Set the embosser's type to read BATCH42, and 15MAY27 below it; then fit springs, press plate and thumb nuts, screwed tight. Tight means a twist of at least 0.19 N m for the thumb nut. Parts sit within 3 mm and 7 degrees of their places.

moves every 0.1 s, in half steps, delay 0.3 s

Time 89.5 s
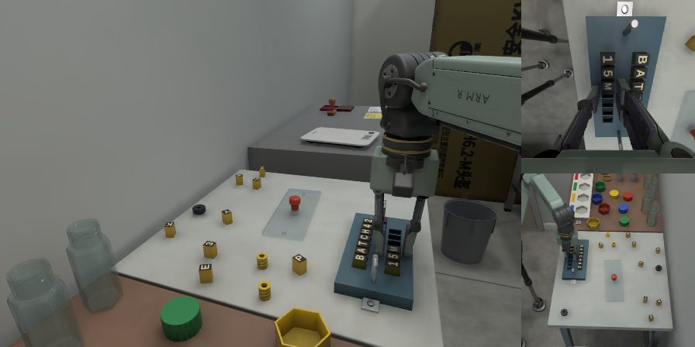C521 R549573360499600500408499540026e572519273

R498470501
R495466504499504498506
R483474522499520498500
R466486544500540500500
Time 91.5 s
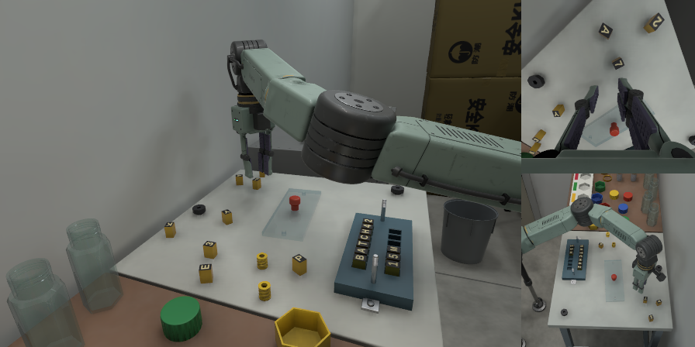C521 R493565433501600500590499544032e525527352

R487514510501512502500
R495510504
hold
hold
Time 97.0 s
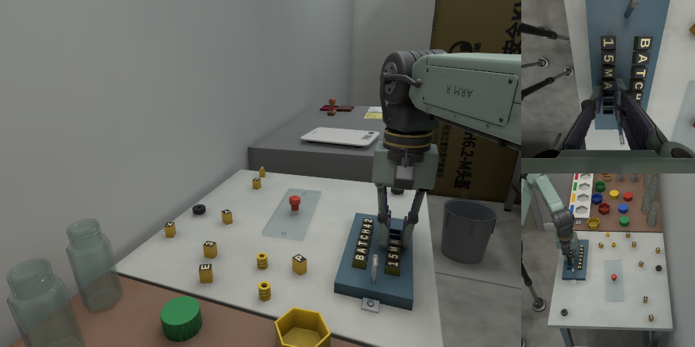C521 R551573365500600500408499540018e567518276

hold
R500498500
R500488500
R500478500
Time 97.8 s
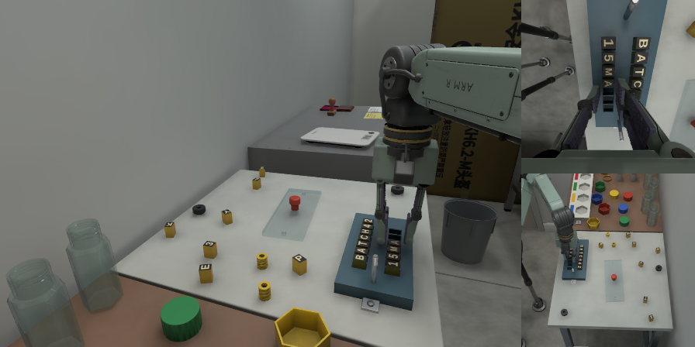C521 R551570365500600500408500540026e567517276

R416494533500520500500e440510539
R389498546500524500500e426512553
R374502552501528502500
R370502553501530502500
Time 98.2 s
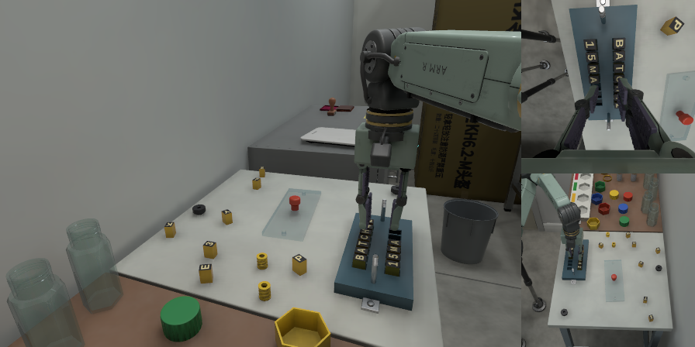C521 R543565368500600500411500546032e563515279

R370500553501528502500
R370500553501528502500
R370502553501530504500
R376504551501528504500
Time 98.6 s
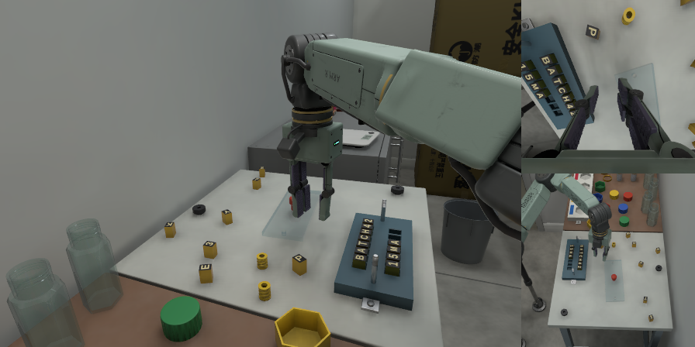C521 R516565380502600500423501563032e547518293

R385508547500526504500
R398514542500522504500
R430518530501516504500
R463518515501508504500
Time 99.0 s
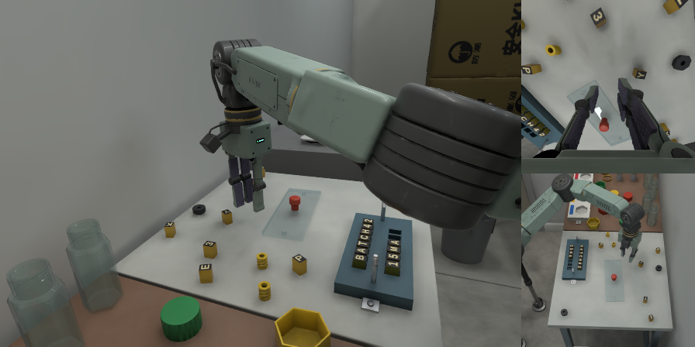C521 R489566391502600500438501578032e534521312

R486514503
R496510501
hold
hold
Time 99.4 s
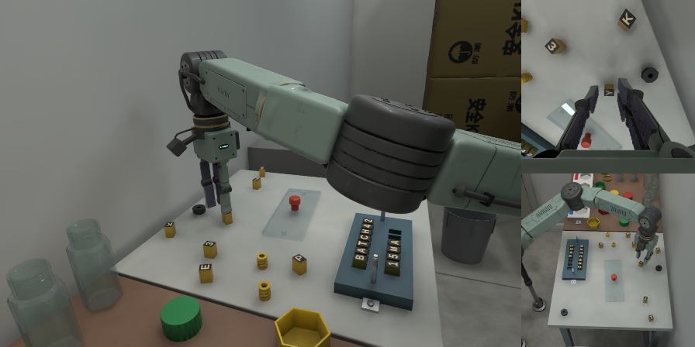C521 R476569397501600500446500584032e529524325

hold
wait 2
R500510500
R500520500
R500522500
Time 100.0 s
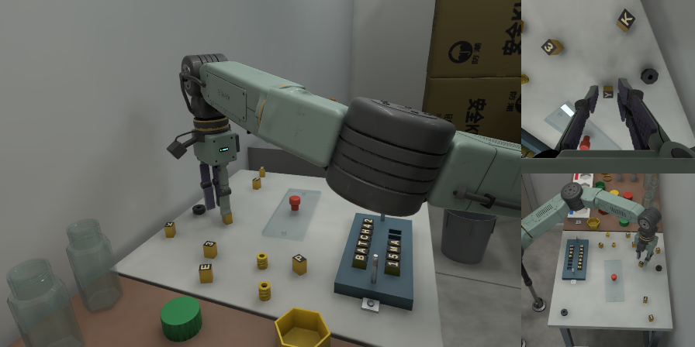C521 R476570397500600500446500584032e529525325

R500518500500502500483
hold
hold
hold
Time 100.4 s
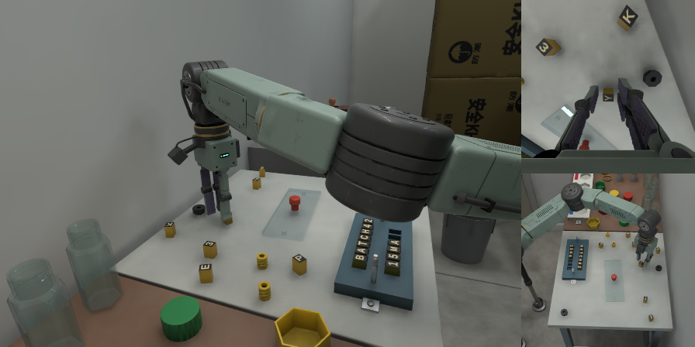C521 R476574397500600500446500584032e528526324

hold
hold
R502498499
R509488496500508500496
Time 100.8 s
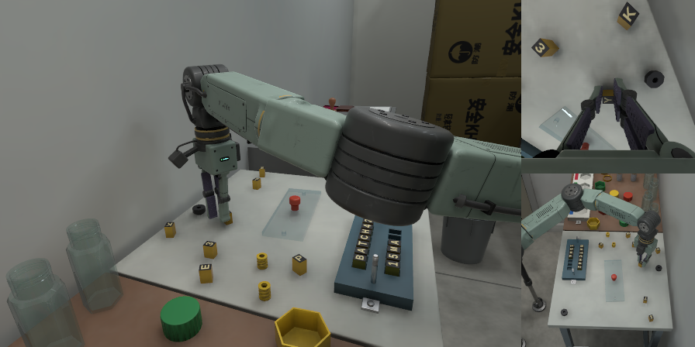C521 R476575397500600500446500584018e528527324

R521474494500520500500e504498488
R549460483500546500500
R581452470500576500500
R602450464500596500500
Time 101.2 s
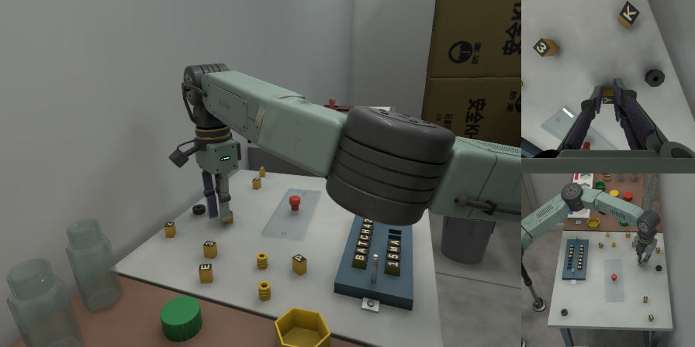C521 R477574397500600500449500586018e529526323

R615458459499610498500e543472429
R621476457499614496500e543484429
R622490456499616496500e546488430
R619498459499616498500e543498436
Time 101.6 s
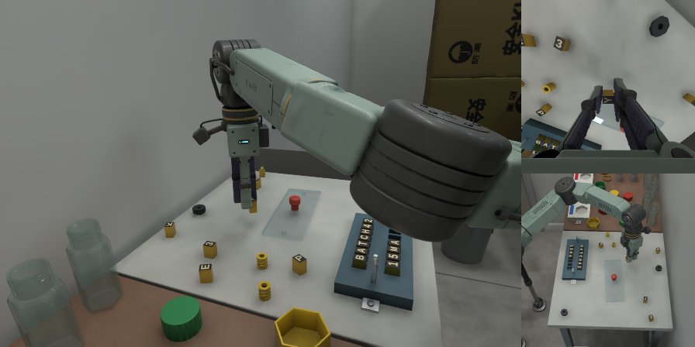C521 R493564391498600501497499600018e533524312

R619500459499614498500e547498440
R622502456499616498500e548504442
R619504458499614496500e548504447
R609510461499604496500e546502454
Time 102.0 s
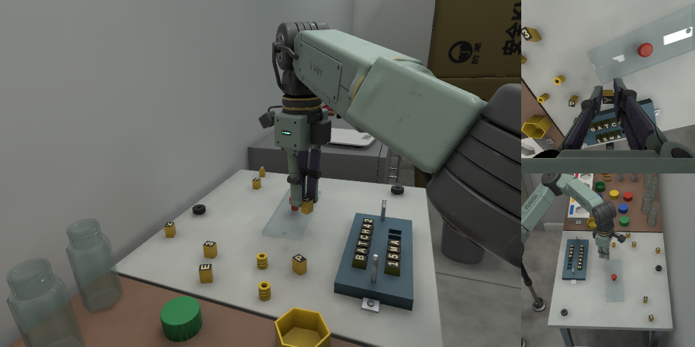C521 R519561382499600501574500567018e543521297

R593514468499588496500e539502463
R565516479499562498500e533496474
R534518489499534498500e518500486
R513514495
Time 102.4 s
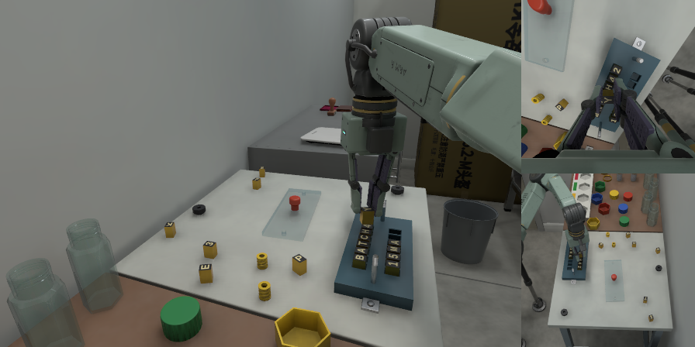C521 R544562372499600501600501490018e554522284

R504508499
R501504502
R501502502500502500500
R500500500
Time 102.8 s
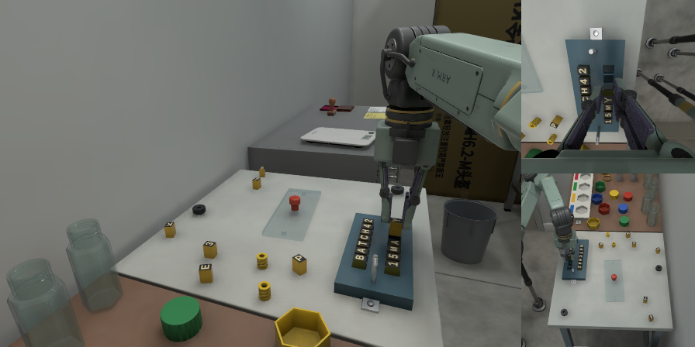C521 R553565369500600500592500461018e558522280

R500500500500500500500
hold
hold
R500508500500498500500
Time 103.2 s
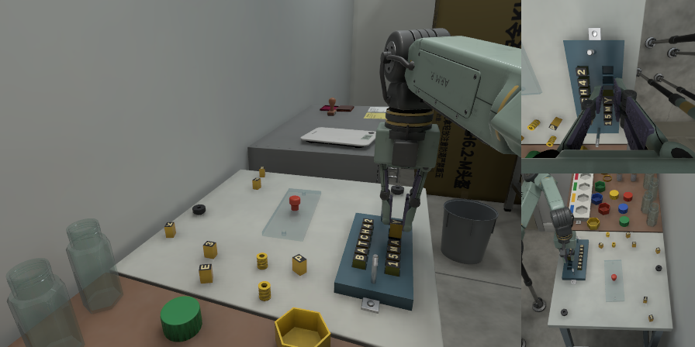C521 R553566369500600500592500460018e558523280

R500518500
R501522502500498500500
R501520502
R500518500
R499516498
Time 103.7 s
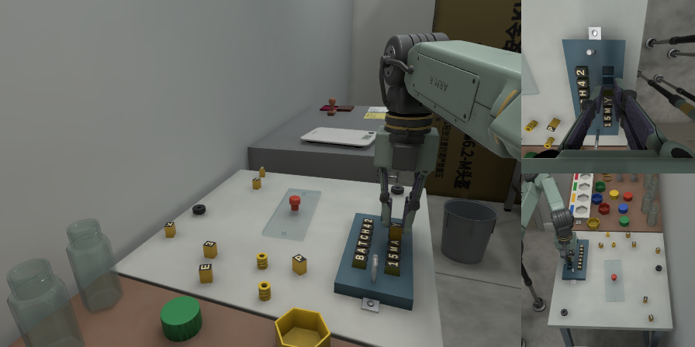C521 R553568369500600500592500461018e558523280

R500510500
R500504500500500500510
R500502500500500500508
hold
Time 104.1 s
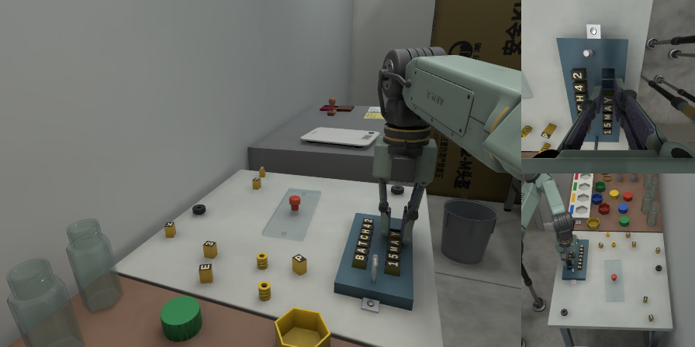C521 R553572369500600500592500461018e557525280

hold
R500498500
R500488500
R498474501
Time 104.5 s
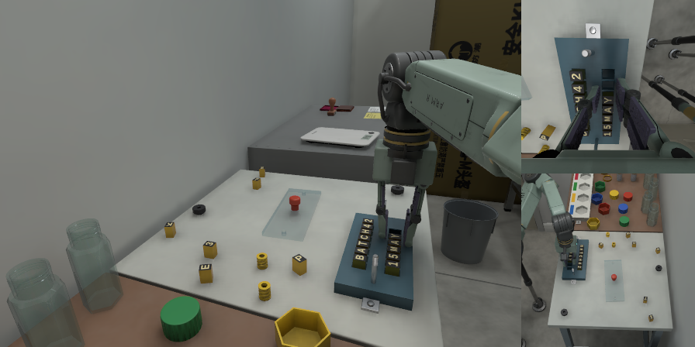C521 R553573369500600500592500461026e557525280

R499458503
R496446506500496500506
R485446523500486500500
R471456546500474500500
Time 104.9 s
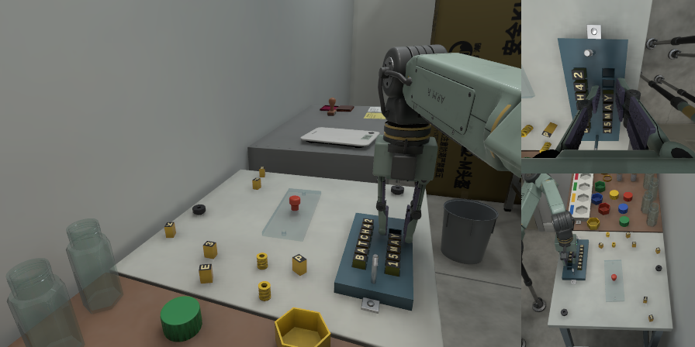C521 R553570369500600500592500462026e558524280

R450472576502456499500e454456568
R434486599502442499500e435468590
R427498610503436501500e424488603
R428500612503434501500e424508607
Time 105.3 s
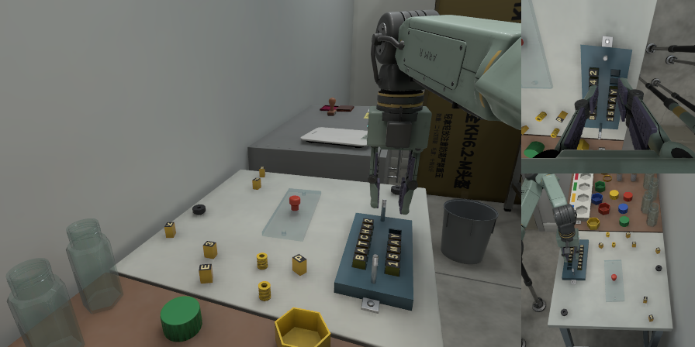C521 R550559374500600500596500471032e556516286

R427500615503434501500e438502610
R425502616503434503500e448508613
R426502613501434504500e460504610
R425502616503432503500e474494614
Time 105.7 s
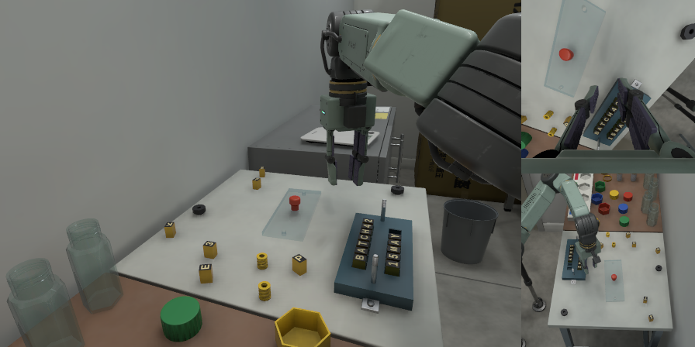C521 R535557397501600501599499517032e540512308

R426502613504434505500e481500611
R424506614502434506500e479520622
R426518611501434504500e489524625
R427528610501434504500
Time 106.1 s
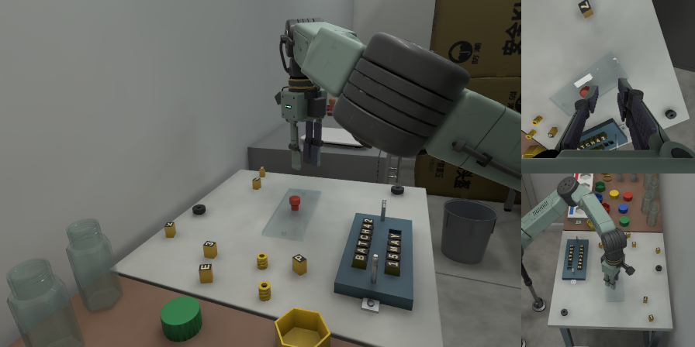C521 R520557423500600502578499562032e532512333

R433532602502440506500
R443536589502448506500
R461538558501466504500
R478536532501482504500
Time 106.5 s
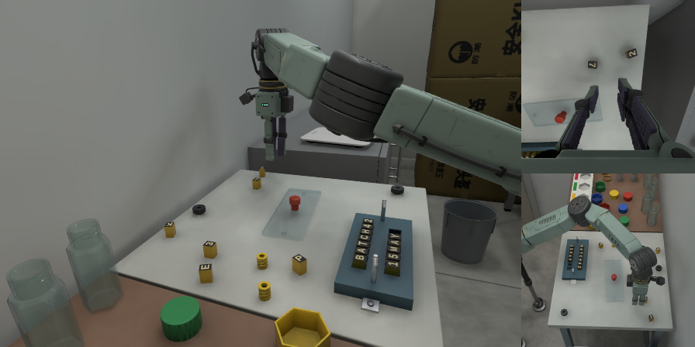C521 R504560448497600501538500592032e530516362

R489528511501492504500
R497516503
R498510501
hold
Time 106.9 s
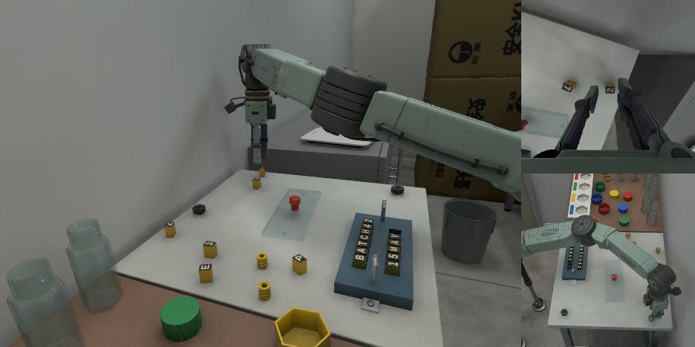C521 R495567462495600500512500599032e533521379

hold
hold
hold
R500510500
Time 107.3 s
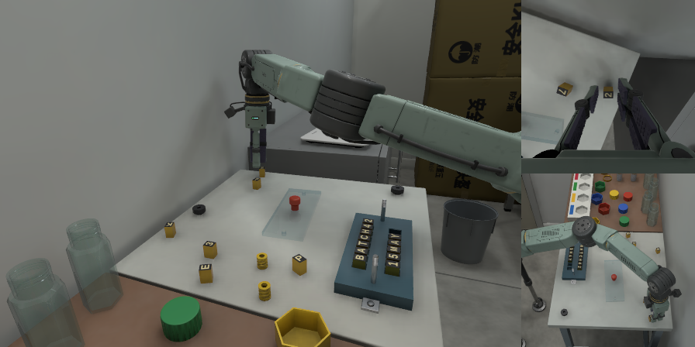C521 R495570462494600501510500599032e533522379

R500522500499500498500
R500524500
R500518500500500500483
R500510500
hold
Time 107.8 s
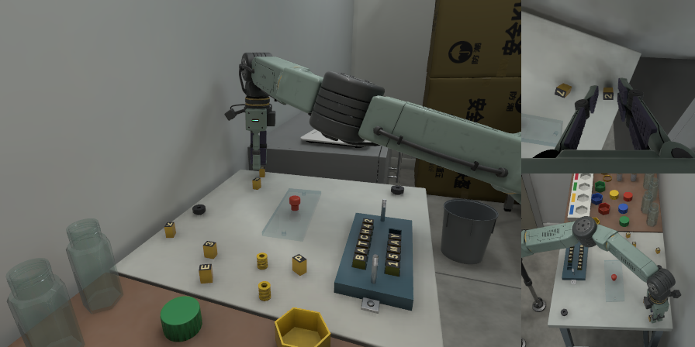C521 R495572462495600501511500599032e532523379

R500500500
hold
hold
R502496499500502500496
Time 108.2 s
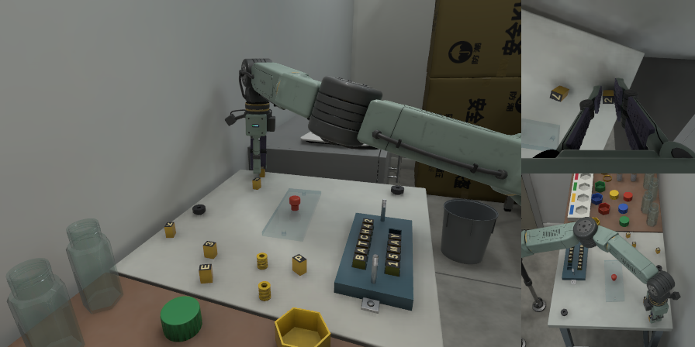C521 R495575462495600500511500599018e532524379

R505486491500506500500
R513470480500512500500
R534450450500530500500
R555434420500548500500
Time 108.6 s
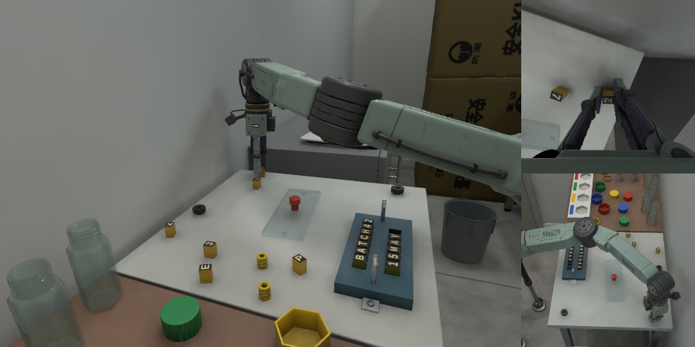C521 R495574462495600500511500599018e532524378

R570426399501560497500
R578428387499568496500
R582442382497572497500
R584456381497572497500e509500380
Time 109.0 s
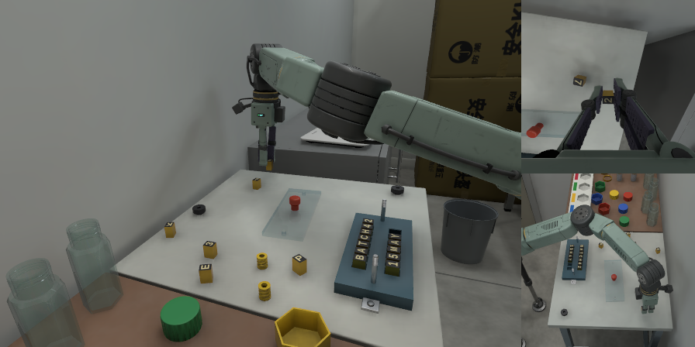C521 R502564452494600502533500595018e530517364

R583478383497572497500
R579494385499572496500
R581502384499572496500
R582506382497572499500e530534389
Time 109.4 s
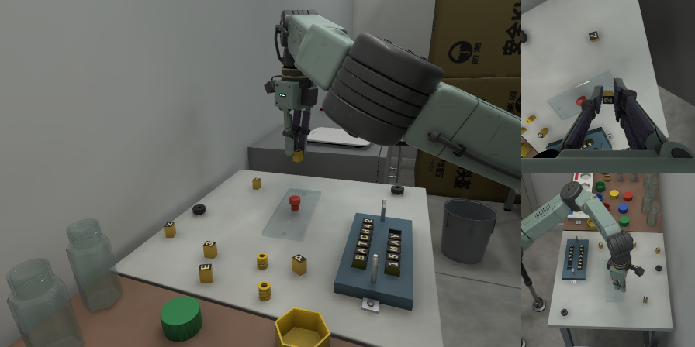C521 R519552426495600505576500565018e531512336

R582518382497572499500e553514383
R582528382497572497500e563516383
R576536393499566496500e570522393
R564542410499556496500e573516407
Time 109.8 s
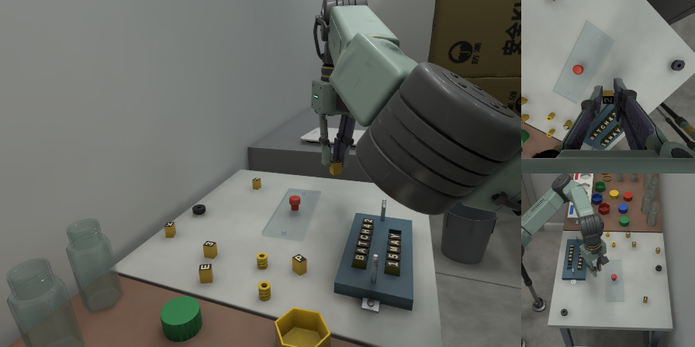C521 R536551401498600506598501518018e535519312

R543540440499538496500e552516441
R522536470499520498500e522524470
R510530487499510498500
R503520497
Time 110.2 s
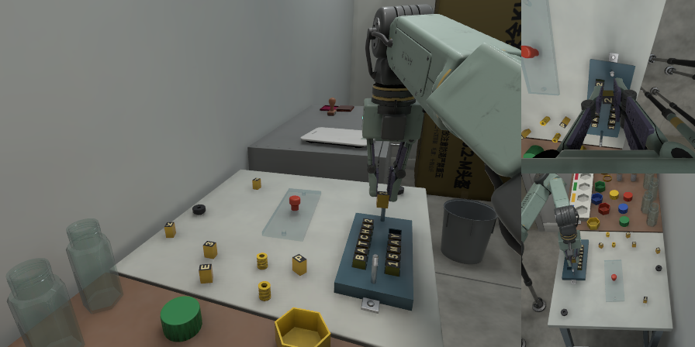C521 R552559378501600506595501469018e550523287

hold
R500502500
hold
hold
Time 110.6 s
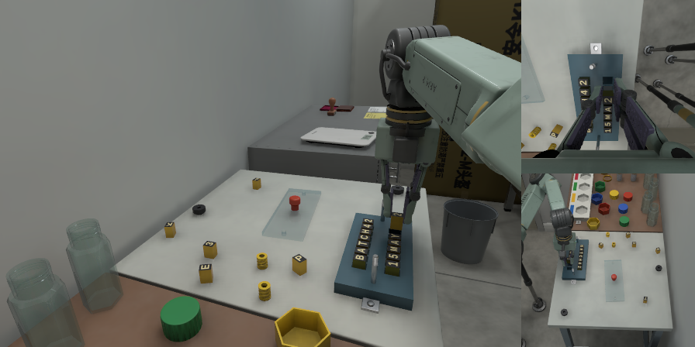C521 R555566373502600505592500460018e553527283

hold
R500510500
R501520502
R501522502
R501520502
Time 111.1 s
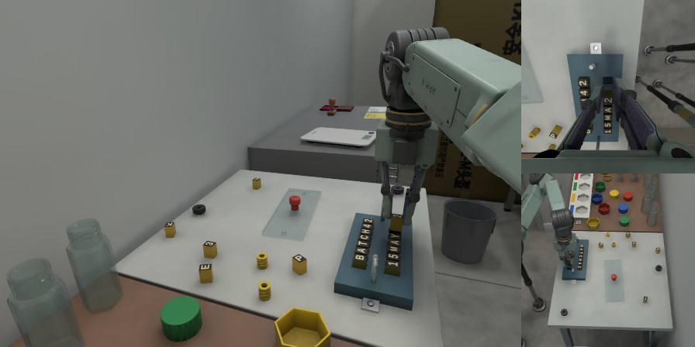C521 R555566373502600505592500460018e553527283

R500518500
R497516499
R500512500
R500506500498498501510
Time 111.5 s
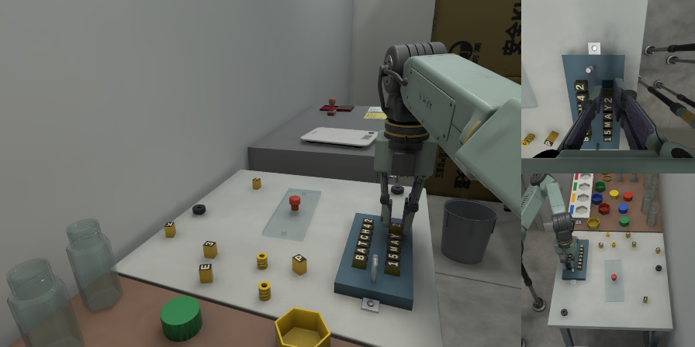C521 R555571374503600505592500460018e553529282

R500502500498498501508
hold
hold
R500496500
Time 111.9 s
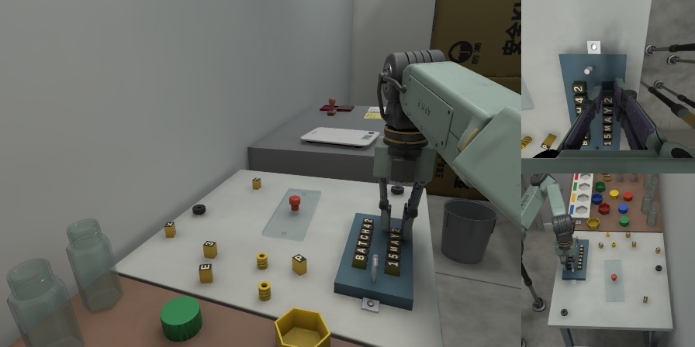C521 R555573374502600504592500461021e553530282

R500486500
R498472501500502500500
R494454507500506500500
R484438519500514500506
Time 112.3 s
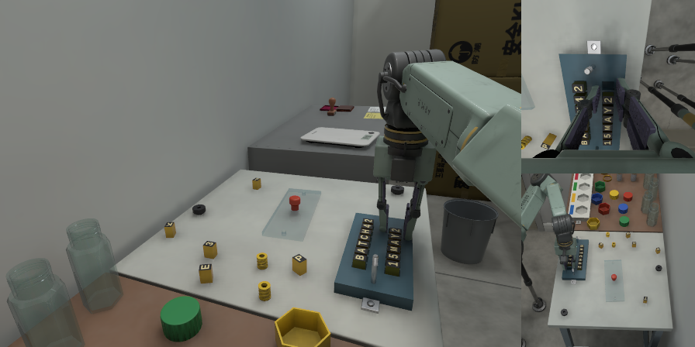C521 R555572374502600504592500461026e553530282

R461432543500532500500e467456552
R437436568498550501500e457442575
R420450587498564501500e438460600
R411466597499572503500e427492615
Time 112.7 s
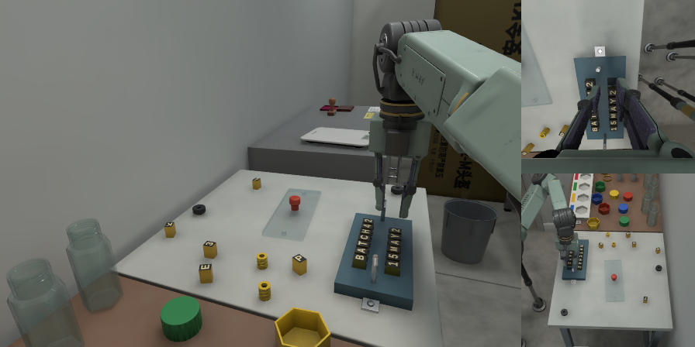C521 R552561377502600504589500454028e551526286

R409486601500574504500e438500610
R407498601500576504500e455490608
R405508602500578504500e459502609
R407516601501576504500e462520610
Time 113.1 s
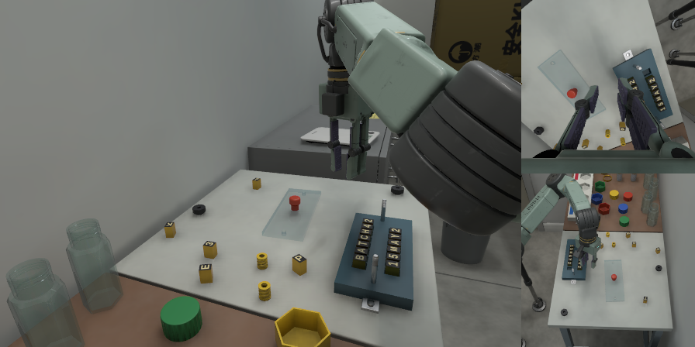C521 R535551396504600502556499417032e538518306

R409530601501576504500e475514605
R410540598502574506500e486506600
R414548592502570506500e487518598
R428552578502558506500
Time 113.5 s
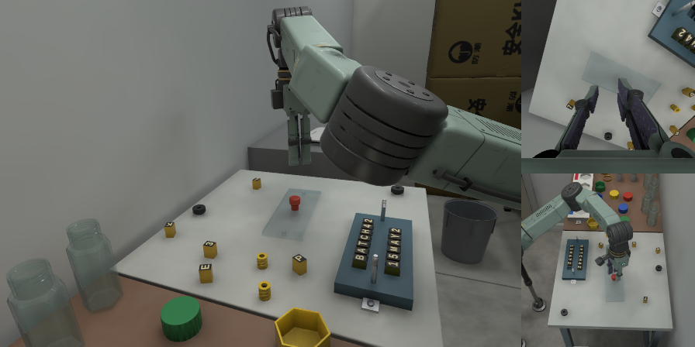C521 R515553418503600500502499400032e529519331

R450552554501540504500
R474546527501520504500
R488536509503508503500
R496526501
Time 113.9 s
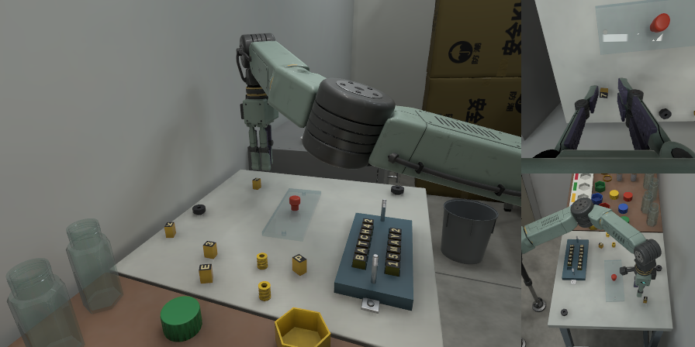C521 R499563437501600499455500411032e526523353

hold
hold
R500500500
hold
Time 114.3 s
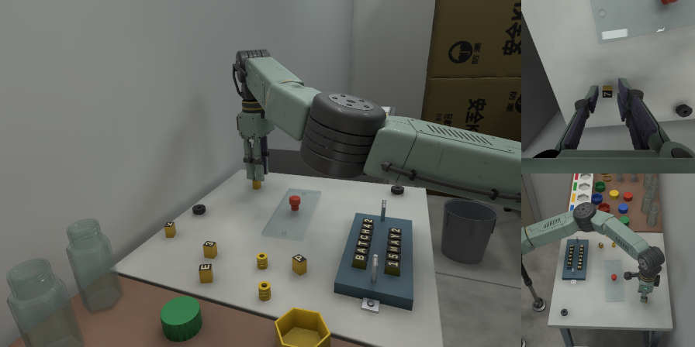C521 R496570439501600500450500413032e525528356

hold
R500512500
R500522500
R500524500498500501500
R500518500498502501483
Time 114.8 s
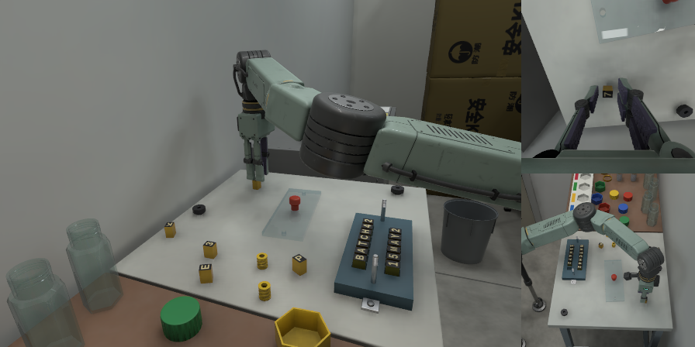C521 R496570439500600500450500413032e525528356

R501510502
hold
hold
hold
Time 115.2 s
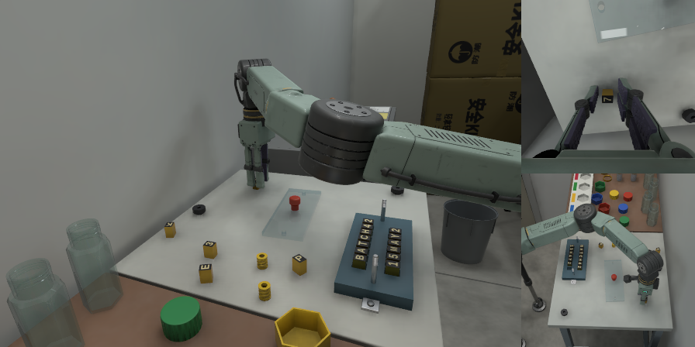C521 R496575439500600499449499414030e525530355

hold
R501496497500498500500
R506484493500494500496
R517470483500486500500
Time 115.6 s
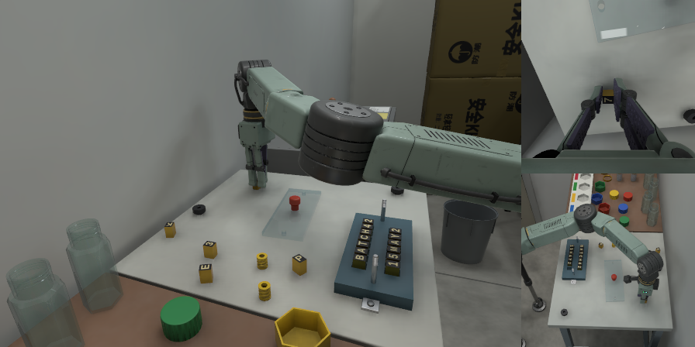C521 R496575440500600499449499414018e525530355

R540452460500468500500
R565434436502450499500
R584424418502436499500
R593426408499426498500
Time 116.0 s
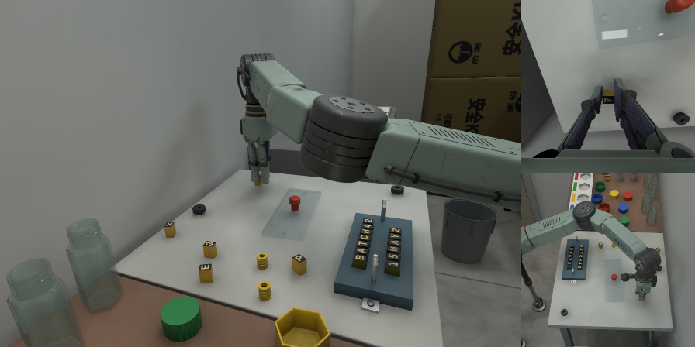C521 R499571437500600500457499410018e525528353

R594442407499424496500
R594458407499424496500
R594478407499426496500e555456401
R594494407499426496500e560466401
